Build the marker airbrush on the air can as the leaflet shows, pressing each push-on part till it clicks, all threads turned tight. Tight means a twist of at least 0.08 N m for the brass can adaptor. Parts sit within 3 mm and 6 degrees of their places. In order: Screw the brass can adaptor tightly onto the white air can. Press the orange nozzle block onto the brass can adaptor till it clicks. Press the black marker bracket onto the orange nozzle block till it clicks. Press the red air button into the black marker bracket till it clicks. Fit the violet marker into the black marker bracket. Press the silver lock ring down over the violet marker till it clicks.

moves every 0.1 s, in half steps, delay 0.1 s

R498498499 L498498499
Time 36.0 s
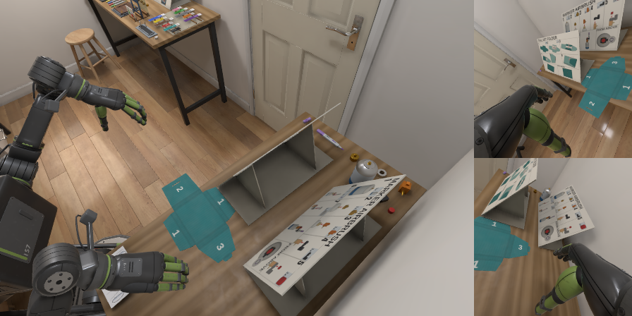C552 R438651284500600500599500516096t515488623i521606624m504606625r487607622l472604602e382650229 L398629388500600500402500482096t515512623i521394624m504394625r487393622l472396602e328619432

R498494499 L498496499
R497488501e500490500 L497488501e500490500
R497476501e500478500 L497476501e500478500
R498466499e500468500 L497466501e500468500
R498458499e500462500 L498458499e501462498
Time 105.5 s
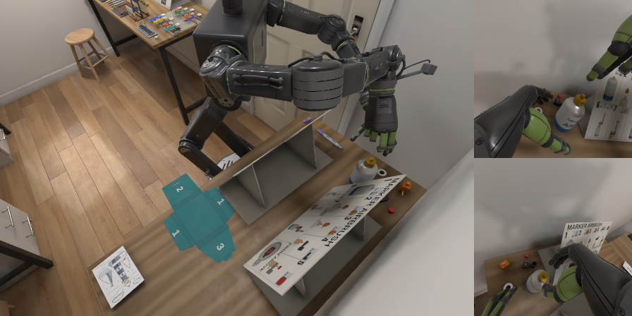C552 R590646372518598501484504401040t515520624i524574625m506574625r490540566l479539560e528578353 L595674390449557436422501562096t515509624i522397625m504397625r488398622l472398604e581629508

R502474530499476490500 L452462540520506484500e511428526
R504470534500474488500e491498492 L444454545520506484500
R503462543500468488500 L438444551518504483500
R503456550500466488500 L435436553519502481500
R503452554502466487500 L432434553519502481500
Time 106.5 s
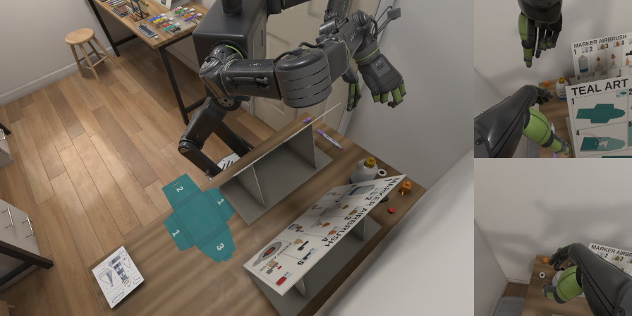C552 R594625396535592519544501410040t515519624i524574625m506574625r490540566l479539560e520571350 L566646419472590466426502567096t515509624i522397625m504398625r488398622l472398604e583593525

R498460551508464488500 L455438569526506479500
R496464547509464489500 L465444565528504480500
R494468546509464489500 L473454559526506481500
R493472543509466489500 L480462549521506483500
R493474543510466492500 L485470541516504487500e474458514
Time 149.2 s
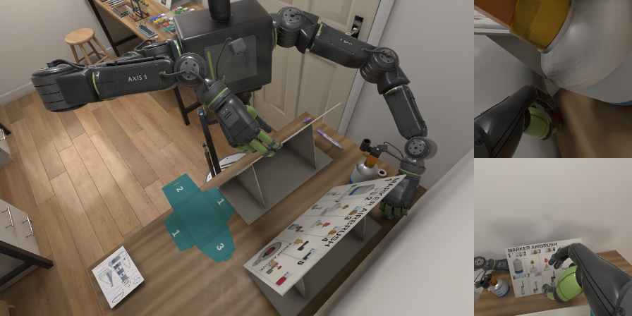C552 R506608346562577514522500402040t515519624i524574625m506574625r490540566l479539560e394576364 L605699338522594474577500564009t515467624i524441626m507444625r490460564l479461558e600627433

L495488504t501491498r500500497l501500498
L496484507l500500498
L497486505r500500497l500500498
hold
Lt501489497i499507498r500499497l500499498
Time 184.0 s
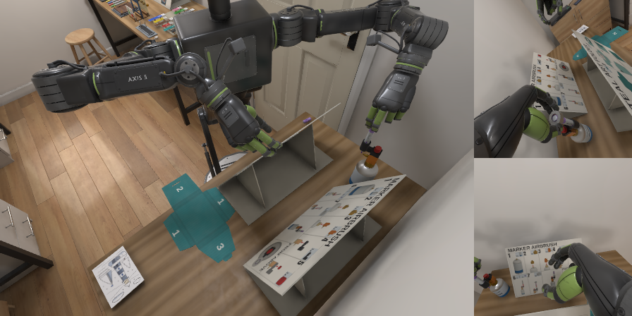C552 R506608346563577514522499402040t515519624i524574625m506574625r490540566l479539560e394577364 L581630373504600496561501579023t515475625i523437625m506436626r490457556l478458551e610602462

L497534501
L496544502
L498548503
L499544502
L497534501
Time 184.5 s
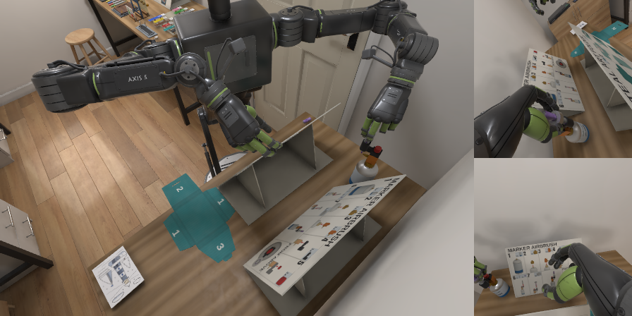C552 R506608346563577514522499402040t515519624i524574625m506574625r490540566l479539560e394577364 L581640373504600497561500579023t515475625i523437625m506436626r490457556l478458551e610605465

L496526502
L496518502t500488497i500504499m500508497
L497508501t500496499i500501500m500503499
Lt500501500i500499500m500499500
Lt500503500i500497500m500497500
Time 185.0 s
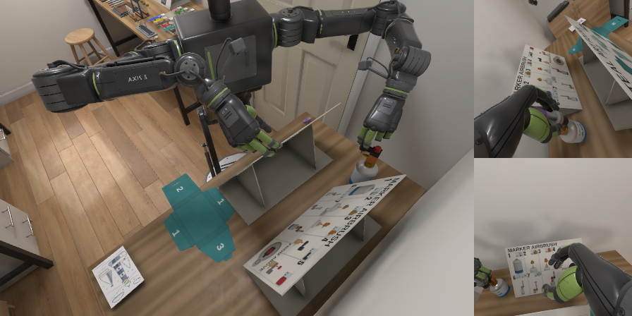C552 R506608346563577514522499402040t515519624i524574625m506574625r490540566l479539560e394577364 L581647373504600496561501579024t515476625i524437625m506436626r490457556l478458551e610606465

Lt500504500i500495500m500495500
Lt500507500i500490500m500489500r500500503l500502504
Lt500503500i500492500m500492500r500501504l500501503
Lr500503505l501502506
Lt500498500r500502505l501501503
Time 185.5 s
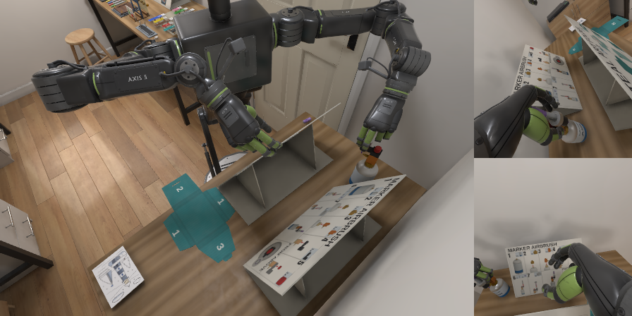C552 R506608346563577514522499402040t515519624i524574625m506574625r490540566l479539560e394577364 L581647373504600496561501579041t515482625i524427625m506426626r490458559l478460553e610606465

Lm501501500r500500504l500500502
Lr500499503l500500502
L498496503r500500502l501501502
L499494502r500500502l501501503
L499484502502500501500
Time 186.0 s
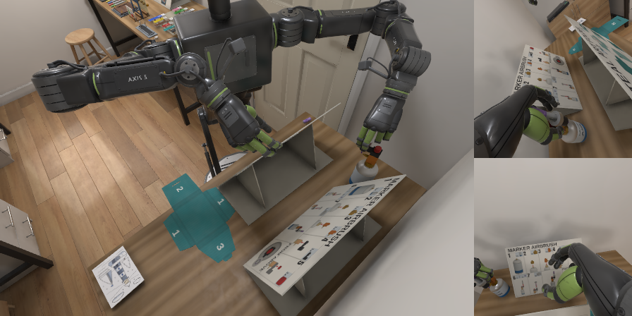C552 R506608346563577514522499402040t515519624i524574625m506574625r490540566l479539560e394577364 L581647373504600496561501579039t515480625i524426625m507426626r490459565l478461558e610606465

L500478500504500505500t500494500i500505500m500506500r500500501
L501482498506500506500
Re500500500 L501490498506500506500t500494500i500505500m500506500e499492490
Lt500495500i500505500m500506500
Lt500495500i500505500m500506500
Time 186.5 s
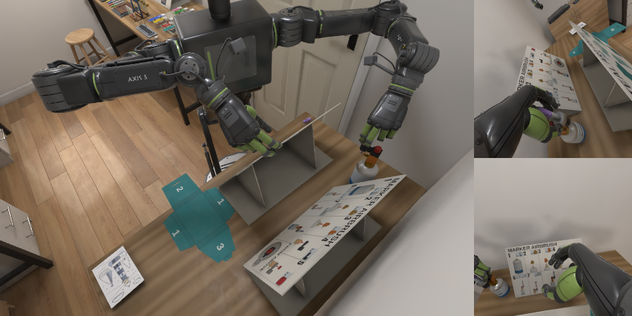C552 R506608346563577514522499402040t515519624i524574625m506574625r490540566l479539560e394577364 L581644373500600500561500579028t515475625i524431625m507432626r490459566l479461560e610605464

L496500502t500495500i500505500m500506499
Lt500495500i500505500m500507499
L499500502t500495500i500505500m500506500
L499502502t500495500i500505500m500505500
L497506501t500495500i500506500m500505500
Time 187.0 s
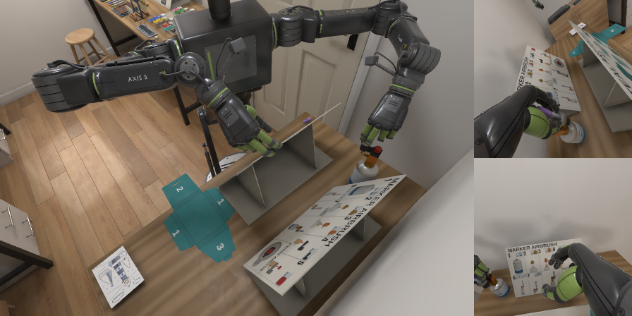C552 R506608346563577514522499402040t515519624i524574625m506574625r490540566l479539560e394577364 L581644373499600500561500579012t515467625i524439626m507442625r490459566l479461560e610605463

L496514502t500499500i500506500m500501500
L498526503t500496499i500501500m500501500
L499534504t501490497i499502499m499502499r500500499l500499499
L501538503t501484495i499504498m499504498r500500497l500500498
L501542503t502481494i499506497m499506498l501500497
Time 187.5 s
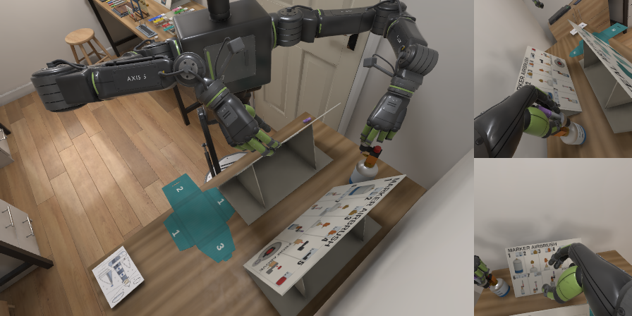C552 R505608346563577514522499402040t515519624i524574625m506574625r490540566l479539560e394577364 L581645373499600498561502579009t515468625i524443626m506445624r490459566l479461559e610605464

Lr500500497l501499497
L503540502m500506498l501500498
L503528502t502488496i499501499m500500499l501500500
L503514502t501502498i501491500m500489501r500500502l500500502
L503500502t501511499i501486500m500483501l500500502
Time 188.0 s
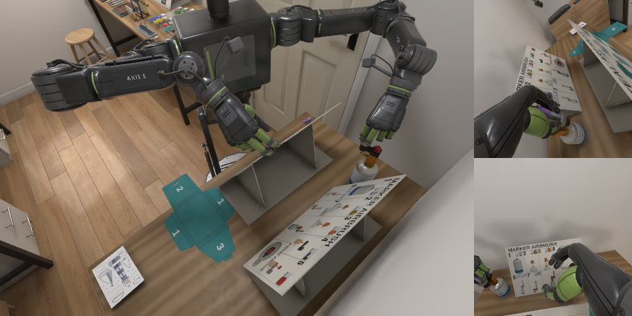C552 R505608346563577514522499402040t515519624i524574625m506574625r490540566l479539560e394577364 L581645373500600499561501579009t514468625i524443625m506444624r490460562l479461556e610605463

L502488501t501514500i501484501m500482502r500500502
L497484501t500515501i499488501m500484502r500500502l500500502
L495488504t500506500i499496500m500495500
Lt500501500m501500500
Lm500502500
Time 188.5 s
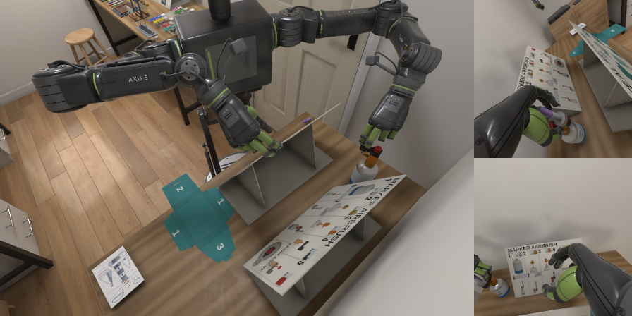C552 R506608346562577514522500402040t515519624i524574625m506574625r490540566l479539560e394577364 L581644373499600500561500579042t515482624i524425625m506424625r490460566l479461559e610605463

hold
L497494501
L497474501
L497452501
L497432501
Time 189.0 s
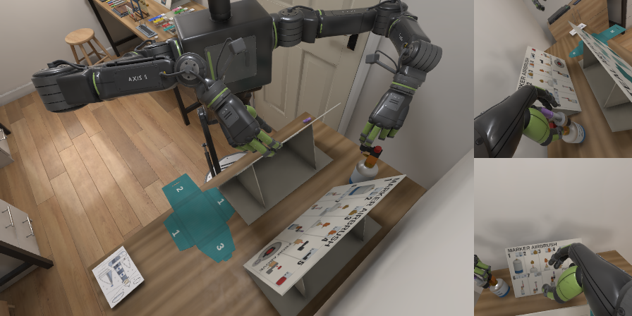C552 R506608346562577514522500402040t515519624i524574625m506574625r490540566l479539560e394577364 L581641373499600500561500579040t515481624i524426625m506426625r490459566l479461559e610605463

L497418501
L497408501
L497404501
L496406502
L496410502e494466470
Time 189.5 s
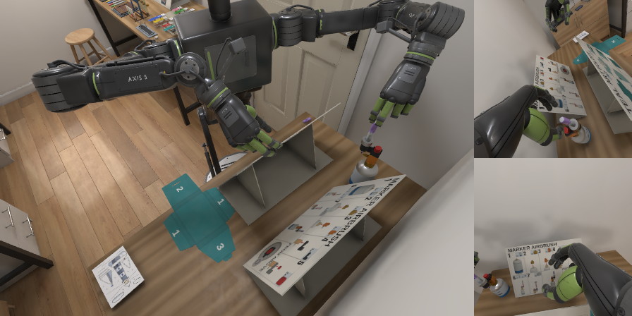C552 R506608346563577514522499402040t515519624i524574625m506574625r490540566l479539560e394577364 L581619373499600500561501579040t515481624i524426625m506426625r490459566l479461559e609600458

L497418501e492466471
L497430501e492468476
L498442503e493476478
L498452503
L497462501
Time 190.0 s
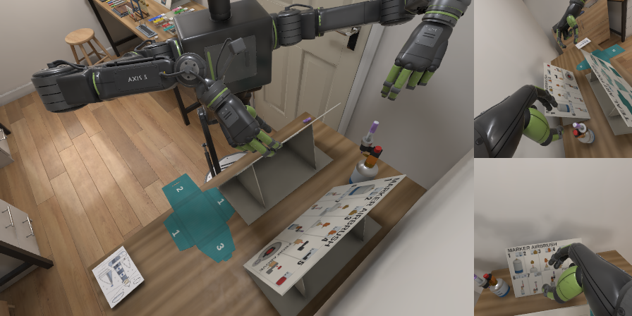C552 R506608346563577514522500402040t515519624i524574625m506574625r490540566l479539560e394577364 L581599373499600500561501579040t515481624i524426625m506426625r490459566l479461559e608592452

L497468501
hold
L496494502
hold
hold
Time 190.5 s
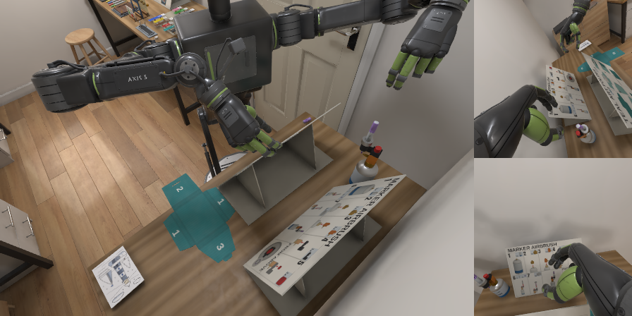C552 R506608346563577514522499402040t515519624i524574625m506574625r490540566l479539560e394577364 L581593373499600500561500579040t515481624i524426625m506426625r490459566l479461559e607589449

hold
hold
hold
hold
hold
